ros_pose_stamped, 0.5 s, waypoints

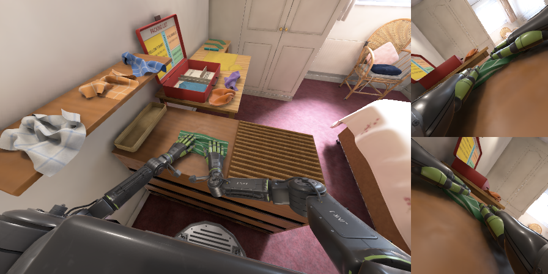R 487 69 649, 49 14 -86, 86 12 50, 30, tips 55 104 75, 27 143 97, 4 154 102, -17 144 98, -40 122 86. L 502 208 651, 45 -22 -86, -82 27 -50, 30, tips 56 -104 74, 26 -144 97, 4 -154 102, -17 -145 97, -40 -122 87. Base. Head 12 50. Camera 97 18 1315, 63 13 -77, 21 -98 0
right_pose: {position: {x: 0.4868, y: 0.0688, z: 0.6490}, orientation: {x: 0.627, y: 0.734, z: 0.217, w: 0.145}}
right_gripper: {position: 0.0298}
right_thumb: {thumb_x: 0.0554, thumb_y: 0.1036, thumb_z: 0.0745}
right_index: {index_x: 0.0267, index_y: 0.1432, index_z: 0.0967}
right_middle: {middle_x: 0.0039, middle_y: 0.1536, middle_z: 0.1016}
right_ring: {ring_x: -0.0174, ring_y: 0.1445, ring_z: 0.0978}
right_little: {little_x: -0.0399, little_y: 0.1223, little_z: 0.0855}
left_pose: {position: {x: 0.5022, y: 0.2084, z: 0.6510}, orientation: {x: -0.557, y: 0.788, z: -0.231, w: 0.125}}
left_gripper: {position: 0.0303}
left_thumb: {thumb_x: 0.0557, thumb_y: -0.1036, thumb_z: 0.0741}
left_index: {index_x: 0.0264, index_y: -0.1439, index_z: 0.0966}
left_middle: {middle_x: 0.0043, middle_y: -0.1538, middle_z: 0.1017}
left_ring: {ring_x: -0.0174, ring_y: -0.1447, ring_z: 0.0973}
left_little: {little_x: -0.0398, little_y: -0.1217, little_z: 0.0869}
base: {forward: 0.0000, left: 0.0000, turn_left: 0.000}
head: {pan: 0.208, tilt: 0.872}

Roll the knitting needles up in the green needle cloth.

right_pose: {position: {x: 0.4941, y: 0.0683, z: 0.6450}, orientation: {x: 0.627, y: 0.734, z: 0.217, w: 0.145}}
right_gripper: {position: 0.0292}
right_thumb: {thumb_x: 0.0552, thumb_y: 0.1036, thumb_z: 0.0746}
right_index: {index_x: 0.0266, index_y: 0.1433, index_z: 0.0967}
right_ring: {ring_x: -0.0175, ring_y: 0.1446, ring_z: 0.0977}
right_little: {little_x: -0.0398, little_y: 0.1229, little_z: 0.0851}
left_pose: {position: {x: 0.5090, y: 0.2075, z: 0.6472}, orientation: {x: -0.557, y: 0.788, z: -0.231, w: 0.125}}
left_gripper: {position: 0.0302}
left_thumb: {thumb_x: 0.0551, thumb_y: -0.1034, thumb_z: 0.0746}
left_index: {index_x: 0.0264, index_y: -0.1438, index_z: 0.0967}
left_middle: {middle_x: 0.0044, middle_y: -0.1531, middle_z: 0.1023}
left_ring: {ring_x: -0.0175, ring_y: -0.1447, ring_z: 0.0974}
left_little: {little_x: -0.0404, little_y: -0.1233, little_z: 0.0822}
base: {forward: 0.0001, left: 0.0000, turn_left: 0.000}
head: {pan: 0.206, tilt: 0.872}
